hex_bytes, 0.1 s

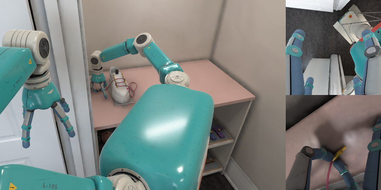R -226 760 1127, -1 100 -1, 83 1 56, 5, tips 0 -9 112, 93 0 112, 0 9 112, -96 0 108. L -225 408 440, 1 100 0, 39 0 92, 126, tips 0 73 123, 73 0 123, 0 -73 123, -73 0 123. Base. Camera 761, 3 57 82, 100 -5 0

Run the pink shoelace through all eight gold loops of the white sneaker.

800800800800800800FFF800800800800800800800800800800800800800800800800800800000800800800800800800800800800800800800800800800
